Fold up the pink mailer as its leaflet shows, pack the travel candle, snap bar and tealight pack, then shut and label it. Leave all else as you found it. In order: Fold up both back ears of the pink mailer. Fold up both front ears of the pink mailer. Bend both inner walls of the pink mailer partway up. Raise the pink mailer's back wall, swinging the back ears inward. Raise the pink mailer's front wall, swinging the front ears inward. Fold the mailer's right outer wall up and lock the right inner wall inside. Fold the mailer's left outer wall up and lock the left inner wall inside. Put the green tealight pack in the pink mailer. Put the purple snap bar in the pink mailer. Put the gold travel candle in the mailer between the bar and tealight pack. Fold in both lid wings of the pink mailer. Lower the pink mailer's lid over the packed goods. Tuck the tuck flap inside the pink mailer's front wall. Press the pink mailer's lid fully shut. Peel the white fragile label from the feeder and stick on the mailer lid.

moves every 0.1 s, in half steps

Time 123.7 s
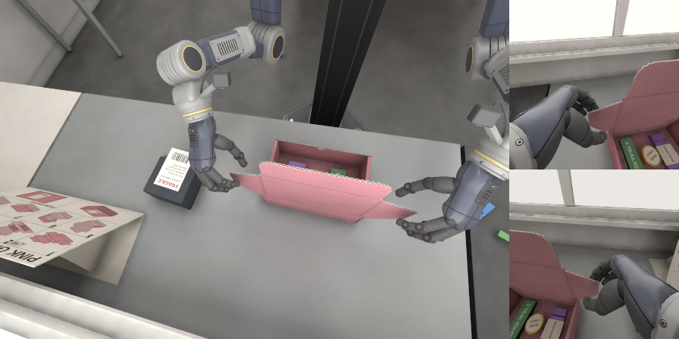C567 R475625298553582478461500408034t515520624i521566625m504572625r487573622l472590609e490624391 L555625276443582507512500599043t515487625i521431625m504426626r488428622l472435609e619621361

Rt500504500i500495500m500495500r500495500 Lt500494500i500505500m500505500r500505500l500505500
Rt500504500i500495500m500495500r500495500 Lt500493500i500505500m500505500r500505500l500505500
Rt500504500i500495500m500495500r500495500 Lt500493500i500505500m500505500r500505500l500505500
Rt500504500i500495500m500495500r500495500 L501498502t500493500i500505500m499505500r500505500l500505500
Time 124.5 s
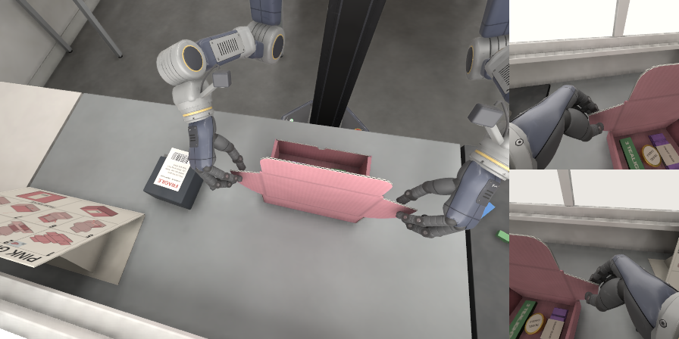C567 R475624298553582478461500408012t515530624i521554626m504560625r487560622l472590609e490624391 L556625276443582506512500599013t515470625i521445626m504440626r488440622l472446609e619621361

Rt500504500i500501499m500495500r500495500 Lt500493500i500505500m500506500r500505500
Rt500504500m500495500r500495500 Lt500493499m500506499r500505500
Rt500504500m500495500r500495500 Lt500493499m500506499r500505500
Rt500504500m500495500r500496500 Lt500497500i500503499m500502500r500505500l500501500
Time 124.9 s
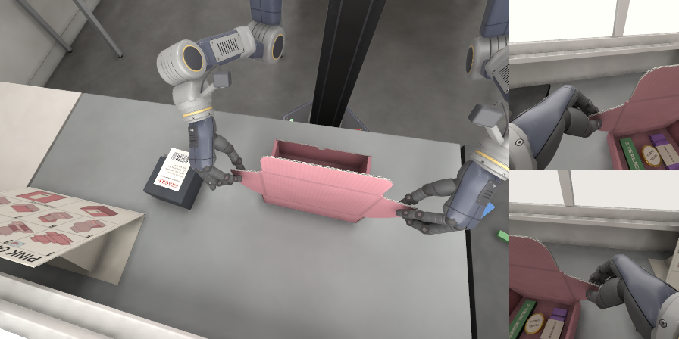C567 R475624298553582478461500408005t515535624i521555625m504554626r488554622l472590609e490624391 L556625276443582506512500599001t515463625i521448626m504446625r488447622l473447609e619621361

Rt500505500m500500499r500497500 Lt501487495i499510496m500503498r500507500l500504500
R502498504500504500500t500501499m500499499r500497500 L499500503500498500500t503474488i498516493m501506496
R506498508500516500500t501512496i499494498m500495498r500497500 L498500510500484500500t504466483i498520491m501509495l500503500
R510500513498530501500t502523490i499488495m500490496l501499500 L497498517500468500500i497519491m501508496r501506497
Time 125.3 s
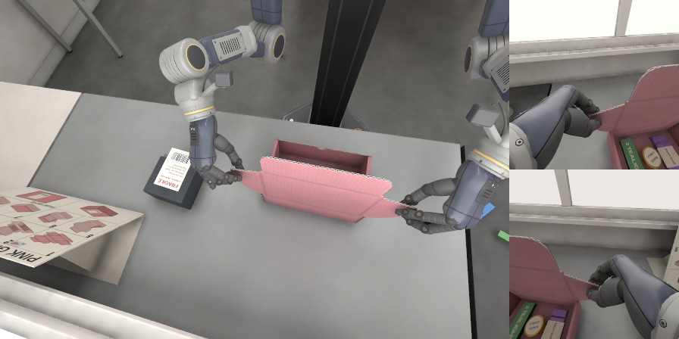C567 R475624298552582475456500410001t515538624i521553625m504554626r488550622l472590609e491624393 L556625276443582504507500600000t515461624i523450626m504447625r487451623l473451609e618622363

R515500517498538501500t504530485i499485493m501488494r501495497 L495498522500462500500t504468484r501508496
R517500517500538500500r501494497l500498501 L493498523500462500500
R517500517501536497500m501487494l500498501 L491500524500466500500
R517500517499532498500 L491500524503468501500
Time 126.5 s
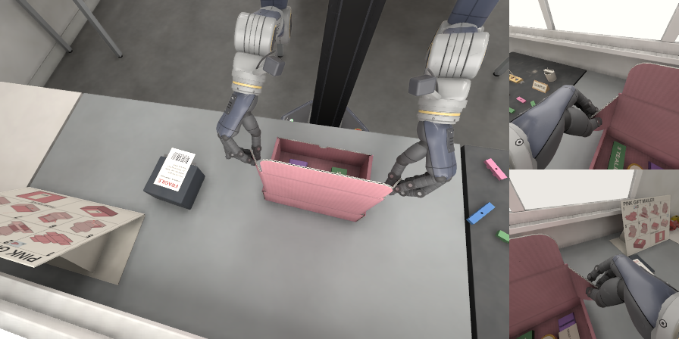C567 R483624307530582451415500447000t518539624i527553624m503549624r488544619l473588609e498628411 L552625289449582473453500588000t517461624i522447626m505450623r488458619l472451609e606627379

R541500503i493483491m502493496 L467500524
R540500501t500530485i493481491m502496498 L466500522i497523490m500501500r500499500
R529500502 L471502518
Lt499469484m500499500
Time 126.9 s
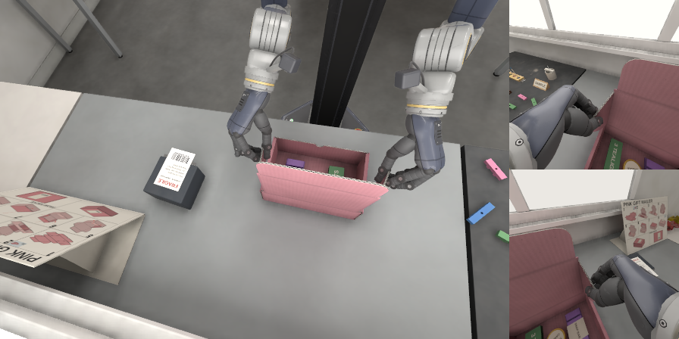C567 R488624308529582451415498448000t520540623i518557625m504550624r488544619l473588609e498628412 L549625291450582472452501588000t519460624i521445627m504451623r488457620l472451609e605627379

R514504498t498527486 L484502508503506501500
R513504499500494496500
R513504499t497526487 Lt498471485m500504498
R512504501t497520491i502482493m500495498 L485504511t498478490i498519492m500503498
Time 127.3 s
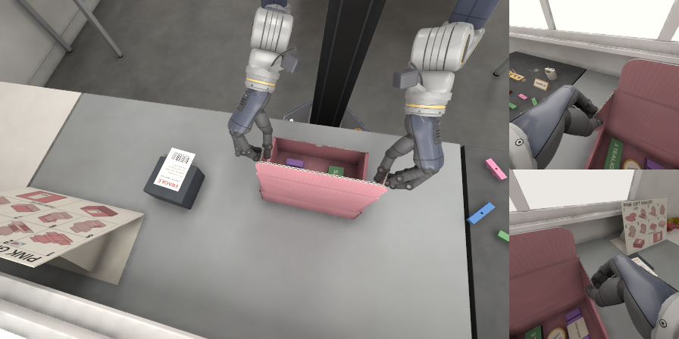C567 R489624308528582451415498448000t520540623i518556625m505550624r488544619l473588609e498628412 L549625291450582472452501588000t519460624i521445627m504451623r488457619l472451609e606627378

R507508515496494491500t499507497i501494498m500498499 L485506525499506507500t499492497i499506498m500501499
R505510529490492489500t500499500i499500500m500501500r500501500l500501500 L483508539496506511500t500501500i499499500m500498501r500499500l500499500
R520508528494490492500t500498500i499502500m500502500r500502500l500502499 L471506542497510508500t499502500i499499500m500497501r500498500l500497500
R535504519498488496500t500497500i499502500m500503500r500504500l500503499 L462504537500514504500t499503500i500499500m500496500r500496500l500496500
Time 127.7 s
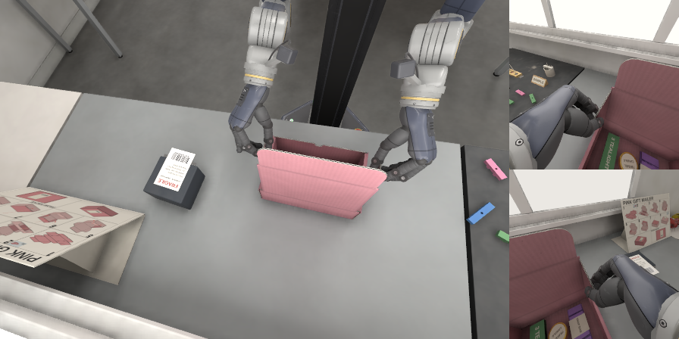C567 R490625312533579448416499445003t520538623i518560626m504552625r488545619l473588609e499628420 L546626297446579471453501588003t520463624i521439628m504450623r488456619l472450609e602628389

R546502503501480497500t500497500i499502499m500504500r500504500 L457502527501520502500t499503500i500500499m500495500r500495500l500495500
R545502497501472497500t496487500i501507498m500518502r498517502l499512495 L459502521501528502500t496510499i499498496m500487501r499485501l500486500
R525504506501462497500t494477500i503513498m500520502r499529503l500509496 L480502518501540502500t493518499i499488495m500479502r499474503l500481500
R493502519502454499500t495476500i504519498m500520501r499529502 L515500513501546502500t496524499i499478496m500478502r500473502l501477501
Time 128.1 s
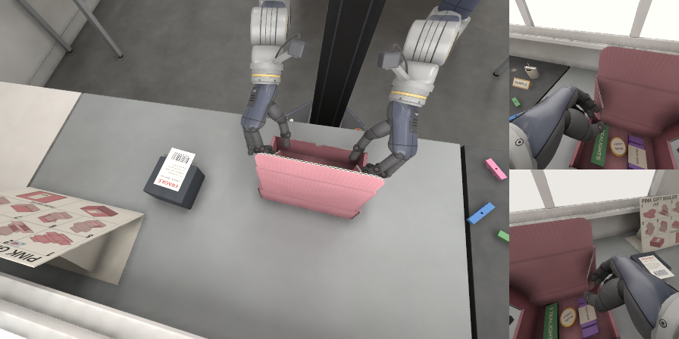C567 R497626313543579456428500430031t518524624i518572625m504567626r487562621l472597606e499627422 L540626302441579483472500596026t517475624i520432625m504436624r487440621l472436610e601628392

R460500527502450499500t497486500i505520498m500511499l500507496 L550498503500550500500t498515500i500476496m500485501r500482501l500483500
R435500521499448498500t499496500i504514498m500510499r500509500 L567500489501552502500i501484497m500490500r500489500l501489499
R430498497495454485500i504507499m500506499r500505500 L561498465502546514500i501491498r500493500l500493499
R437494474494462472500i501498501l500505497 L546496448508538527500i501504502r500495500
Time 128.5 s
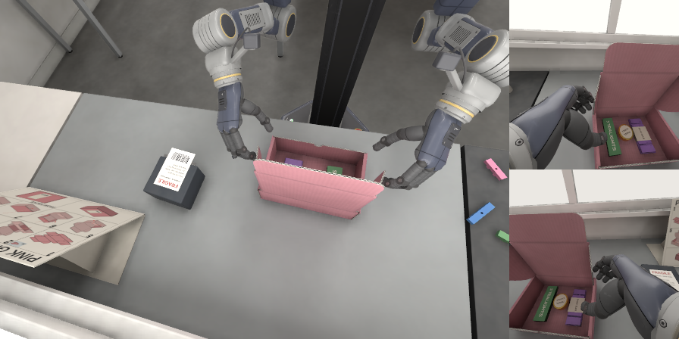C567 R486626317559576474458502409062t515510624i523592623m504582626r487582622l472600605e499628412 L551626300436576506507498600062t515490624i521408621m504418625r488419622l473417609e601628388

R440492466494468468500i498493502l500503498 L539494442511532533500i500508504
R443494467496470467500i498492502l500501500 L536494444511530533500i500509503m500499500e565484412
R456496467497468466500l499499500 L522496452515532533500
R475500465503466463500l500498501 L506500460521532532500
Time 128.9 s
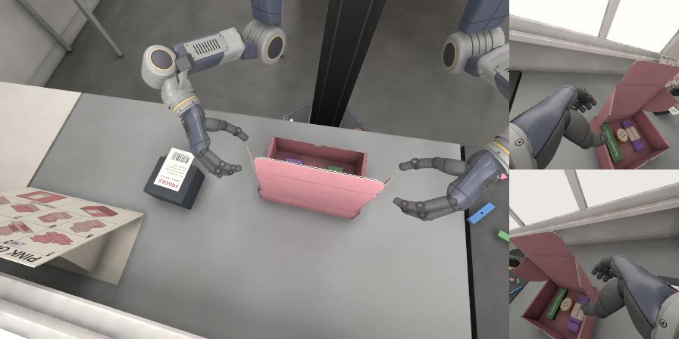C567 R475624310581557489482506402058t515511624i522584625m504583625r487583622l472600604e489623390 L558625288424557530532493594058t515490624i521417625m504417625r488417622l473415609e614625369

R492506464506466462500l500497502 L488504466525534530500
R503510463510468464500l501494503 L479506468524532528500
R516506464508480479500l500494503 L468504473516520519500
R527502468l500495502 L461500483
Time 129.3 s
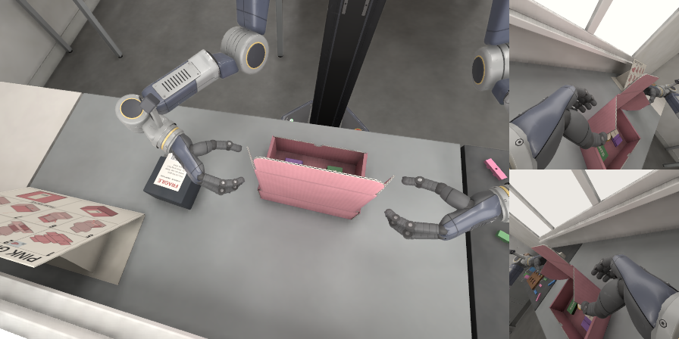C567 R475624302593535511507512401057t515511624i522583625m504583625r487583622l473594607e479615376 L554625281424535555554487583058t515490624i521417625m504417625r488417622l473415609e618617351

R540500490500500500500l500495502 L460498510
R549498510l500497501 L462498533
R552500513l500497501 L460498538t500499500
R548500509 L461498529
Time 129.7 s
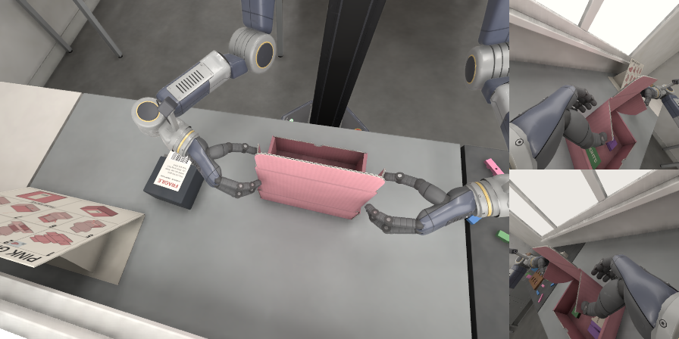C567 R485624301593535511507512401057t515511624i522583625m504583625r487583622l473588609e485618379 L545625285424535555554488583058t515490624i521417625m504417625r488417622l473415609e615619354

R529500502l500499500 L474500516
hold
Rl500500499
Rl499502499
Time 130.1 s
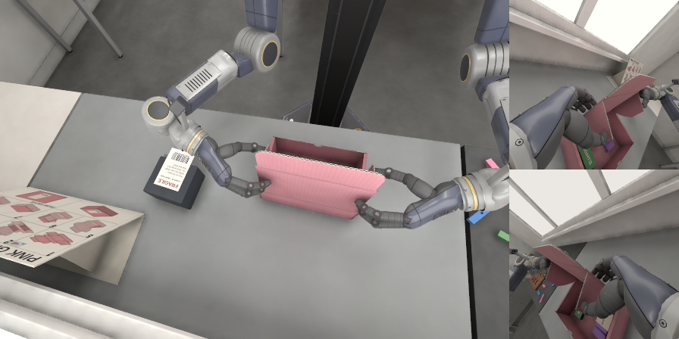C567 R488624301593535511507513401058t515510624i522583625m504583625r487583622l474583611e487619380 L542625287424535555554487583058t515490624i521417625m504417625r488417622l473415609e614620355

hold
Rl499503499
R502500504
R503502503
hold
Rt500500501
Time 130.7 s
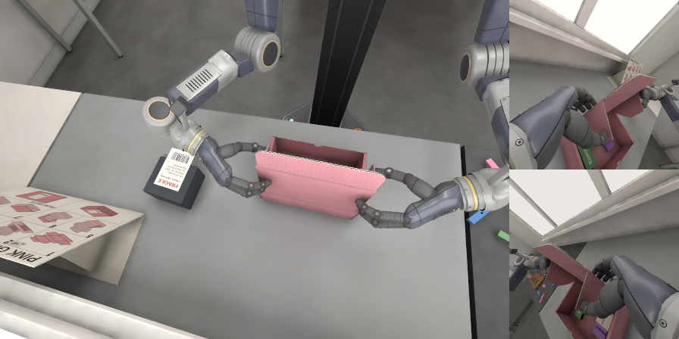C567 R489625301593535511507513401058t515511624i522583625m504583625r487583622l473582611e487619380 L542625287424535555554487583057t515490624i521417625m504417625r488417622l473415609e614620355

hold
hold
R513494499498500501500i499498500m500498500r500498500l499507498 L485496505498500501500t500497500i500502500m500502500r500502500l500501500
R522490496496502502500t500503499i499495500m500495500r500495500l499503498 L468490508496502502500t500494500i500506500m500505500r500505500l500505500
R529488495494502501500t500498499i500495500l499503498 L460488510496502502500
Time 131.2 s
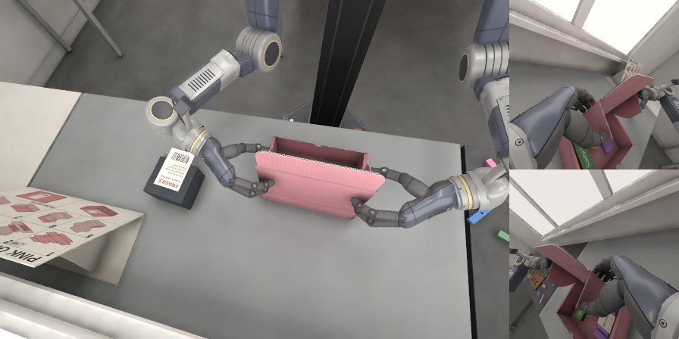C567 R491624301593536510507512401055t514511625i521581625m504581625r487581622l473584611e488619381 L539624288424535555555489583054t514488624i521420625m504419625r488419622l473417609e613620355

R527488496494502501500i500495500m500495500r500495500l499502499 L462488509496500500500t501500500i500505500m500505500r500505500l500504500
R521492497496508500500i500495500m500495500r500494500l499503498 L475494507494494501500i500499500m500505500r500505500l500504500
R513496499496512500500i500495500m500495500r500494500l499503498 L486498504495488503500m500505500r500505500l500504500
R510498498494514501500i500495500m500495500r500494500l499507498 L491498504495486503500m500505500r500506500l500504500
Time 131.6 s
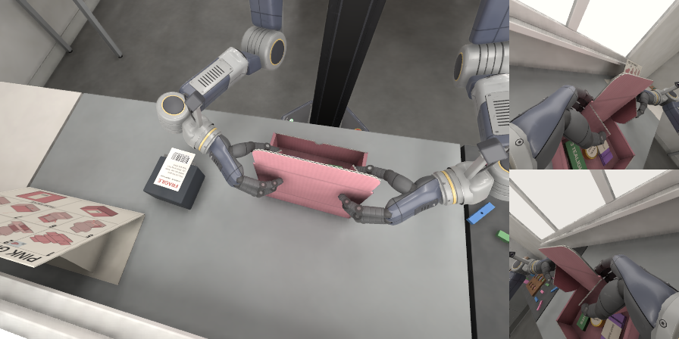C567 R495622299593537504502508400052t513508624i521575625m504574625r487574622l473583611e491621384 L533623288422537551552492585050t514488624i521421625m504425625r488425622l473423609e611621357

R508500498494516501500i500495500m500495500r500494500l499508498 L491498504495486503500m500505500r500506500l500504500
R508500498494516501500i500495500m500495500r500494500 L490500502495484503500t501498500m500499500r500502500
R508498498494514501500i500495500m500495500r500494500 L490500502495486503500t502491500i500504500m500500499
R505498497496508502500i500495500m500495500r500494500 L494498501496490502500
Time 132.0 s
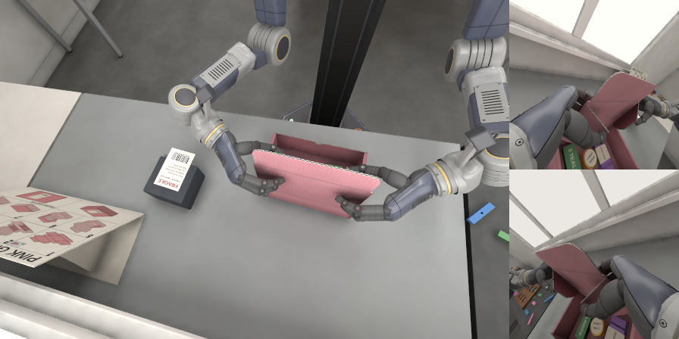C567 R497622298592537492491503400046t514508624i521569625m504568625r487567622l472590609e494624389 L531623288416537541542497590047t514486624i521421625m504427625r488430622l472427609e609624363

R503500497498504501500i500499500m500495500r500494500 L496498500t501492500i500504500m500502500r500501500l500501500
R503498497t501504501i500499500m499500500r500497500 L497500497t501493499i500504500m500503500r500502500l500503500
R503498497500502500500t501518499i500494498m500499499 L498498496500498500500t501494499i500504500m500504500r500503500l500504500
R503498497500504500500t502530496i500487496m500495498r500497499l501499500 L499498498t501494499m500504500r500503500l500504500
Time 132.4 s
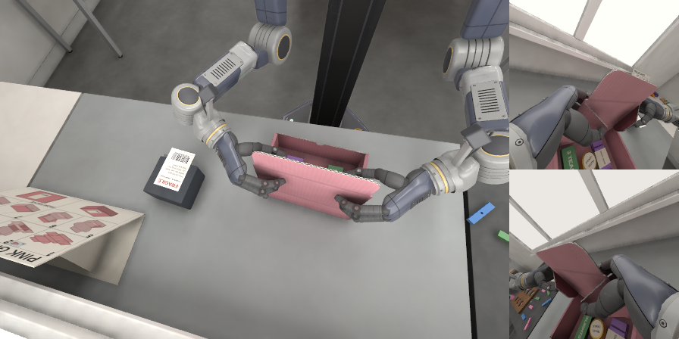C567 R497622297592538490488502401040t515511625i521566625m504565625r487562622l472590609e495624390 L530623287415537538540497592036t515480624i521427625m504430625r488431622l472429609e609624363

Rt502535492i499482494m501492497r501495498 L498498501498498501500t500494500i500503500m500504500r500503500
R502498499498502501500t501523493i499484494r500497499l500498500 L497498499498496501500t500492499i500503499m500504499r500503500l500502500
R501496497t501516495i499481494m500490498r500497499l500498501 Lt500491498i500504499m500504499r500503500l500502500
Ri500482494l500498501 L500498500t501490498i500505499m500505499r500504499l500503500
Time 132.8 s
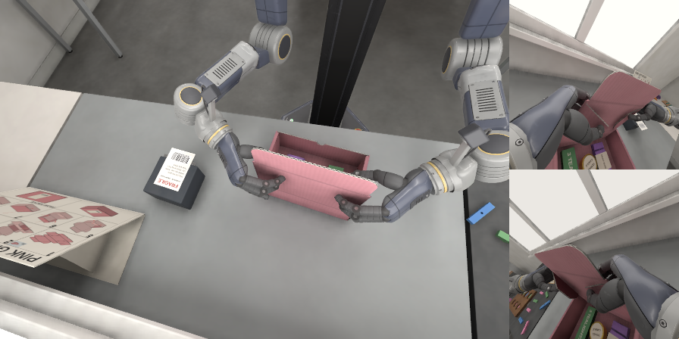C567 R497622296592538488487502401007t515534621i520556623m504556622r488558621l472588609e495624390 L529623287414537536538498592028t515475624i521431624m504433625r488434622l472432609e609624364

Rt501516494i500481493m500492498r500498499 L500498500t501491498i500504500m500505499
Rt501520493i499480492m501492498r500498500l500501500 Lt501491499i500504500m500505500r500503499l500502500
Rt501522492m501492498 Lt500491498i500504499m500505499l500502500
Rt501524491i498480492m500492498 Lt500491498i500504499m500505499l500503500
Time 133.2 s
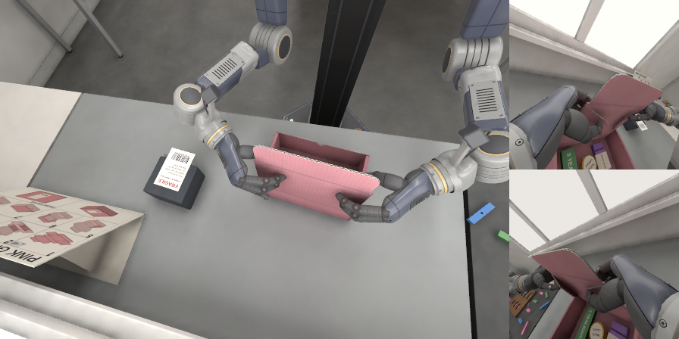C567 R497622295592538488486502401006t516532623i522552624m505552623r488556620l472587610e495624390 L529623286414537536538498592016t515469623i521436624m504438624r488437621l472435609e609624363

Rt501526490i498480492m500491497r500498500 Lt500492498i500504500m500505499l500504500
Ri499486494m500496497r501495498l499504498 Li500503500m500505499
Ri502499499m501490493r502488494l495500500 Lt501494499i500503500m500506499l500502500
Rr501488493l498487503 Lt501494499i500503500l500502500
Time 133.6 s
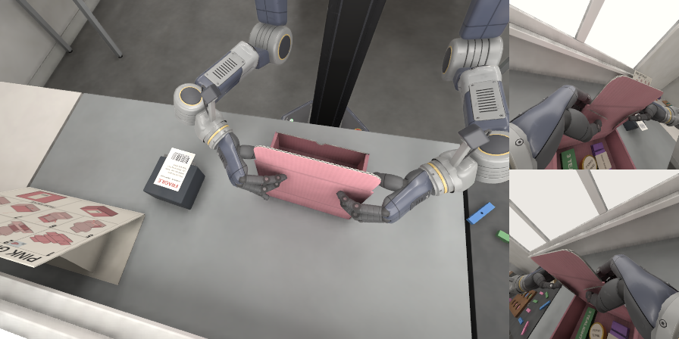C567 R497622295592538488486502401006t515532623i521553625m505552624r489551619l471587610e495624390 L529623286414537536538498592009t515465622i521440624m504442624r488438621l472439609e609624363

Ri500496498r501488493l498487503 Lt500493498i500504499m501506498r500501500l500502500
Rr501488493l499487502 Lt500490497i500505499m501506498
Ri500495498r502489493l501487501 Lt500488496i500506498m500506498r500502500
Rl502487500 Lt501487496i499506498
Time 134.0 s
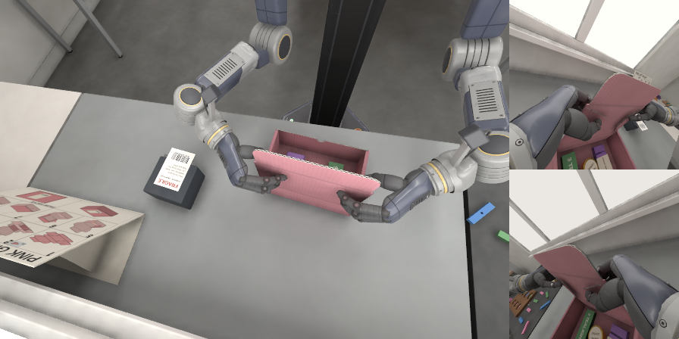C567 R497622296592538488487501401005t517532623i522554625m505551623r491548617l468570613e495624390 L529623286414537536538498592005t516462622i521442624m504443624r488439621l472441609e609624363

R499498503500502500500m500490495l503489499 Lt501486495i499509497m500509497r500502500l501503500
Rl503493499
Rl503494499 Lt500486495i500510497m501510496r500502500l500503500
Lt500485495l500502500
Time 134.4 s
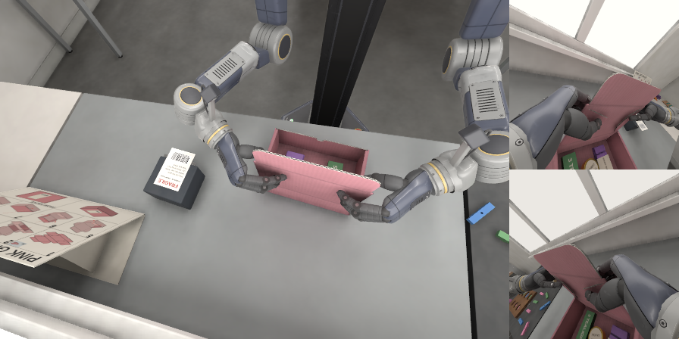C567 R497622296592538488486501401005t517532623i523554625m506551624r491548617l472558612e495624390 L529623286414537536538498592004t515462623i520443624m504444625r488441621l473444609e609624363

Lt500484494i500510497m501510496r500502500
Ll500501500
R501498502500500500500 L500498504
R507504519485500505500 L503502521484500503500r500502500
R512510541463500511500 L509510544462500509500t500482493i499510496
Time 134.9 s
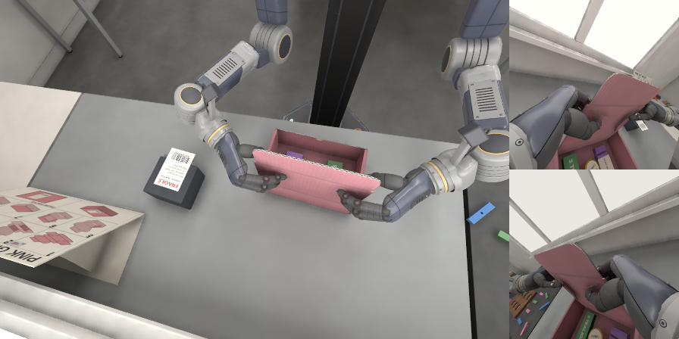C567 R497623297591538486486496401005t517533623i523554625m506551624r491548617l473555612e496625392 L529623287414538534538503592004t516463623i521443624m504445625r488443621l472446609e608625366

R514512549457500511500 L513514551455500512500t500479491i499512495m501510495r500502499
R511518543465500510500 L509518544462500509500t500476490i499514494m501511495r500503499
R508522532469502510500 L504522533468500506500t500475488i499515493m501512494
R506526528471502509500 L502526528470500507500
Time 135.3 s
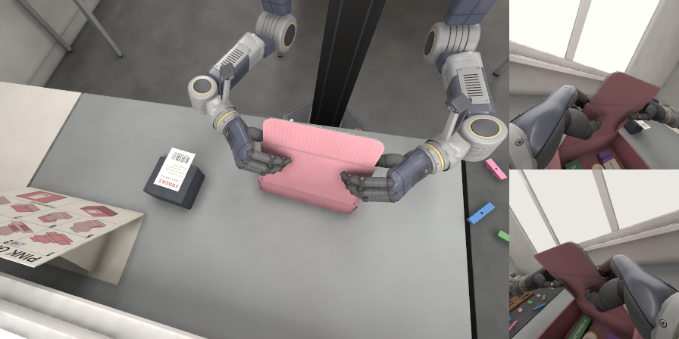C567 R500624306588539474488466407005t518533623i523555625m507552624r491548617l473555612e499627405 L532624296411539522536533587003t516462623i520443624m505445625r487445621l472446609e604628381

R506530528473500508500 L502530528470500507500t500476489
R506534526473500508500 L502534528469500505500t499476489
R505538524473500508500 L501536526469500505500
R504538522471502509500 L500536524469500505500
